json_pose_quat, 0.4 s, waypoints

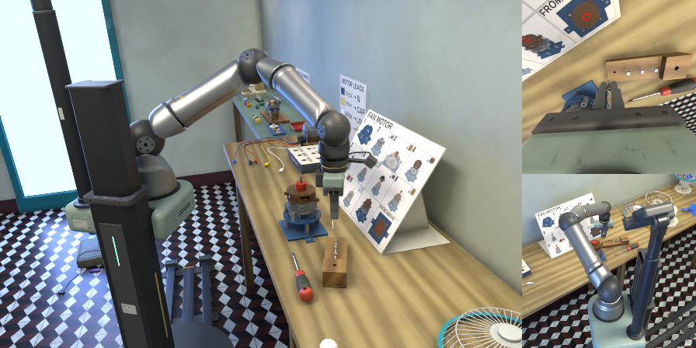R -24 -560 98, 0 0 -100, -100 -8 0, 7. Base. Camera -994 -691 610, 88 29 -38, 29 -96 -7
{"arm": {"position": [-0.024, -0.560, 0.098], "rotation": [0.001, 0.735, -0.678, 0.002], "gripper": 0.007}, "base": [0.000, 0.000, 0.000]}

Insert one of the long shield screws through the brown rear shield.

{"arm": {"position": [0.019, -0.523, 0.154], "rotation": [-0.002, 0.635, -0.773, 0.001], "gripper": 0.000}}
